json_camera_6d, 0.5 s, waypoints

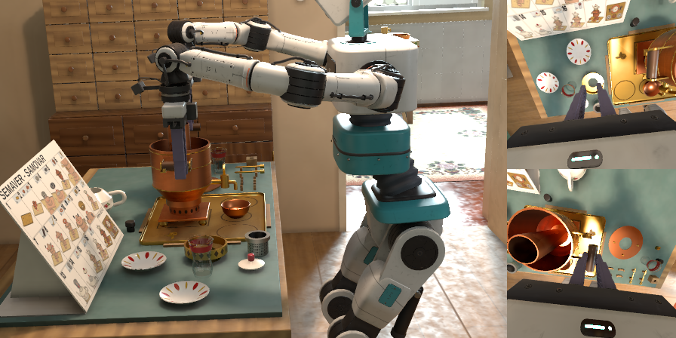R -182 -123 1986, 5 96 28, 1 -28 96, 21. L -165 6 1615, 4 96 28, 1 -28 96, 26. Base. Camera 675, -4 -96 -28
{"right": {"position": [-0.182, -0.123, 1.986], "rotation": [-0.999, 0.046, 0.025, 0.011, -0.277, 0.961], "gripper": 0.021}, "left": {"position": [-0.165, 0.006, 1.615], "rotation": [-0.999, 0.038, 0.022, 0.011, -0.280, 0.960], "gripper": 0.026}, "base": [0.000, 0.000, 0.000]}

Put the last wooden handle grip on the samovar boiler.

{"right": {"position": [-0.194, -0.113, 1.967], "rotation": [-0.999, 0.033, 0.029, 0.018, -0.275, 0.961], "gripper": 0.012}, "left": {"position": [-0.165, 0.006, 1.615], "rotation": [-0.999, 0.039, 0.022, 0.011, -0.281, 0.960], "gripper": 0.026}, "base": [0.000, 0.000, 0.000]}
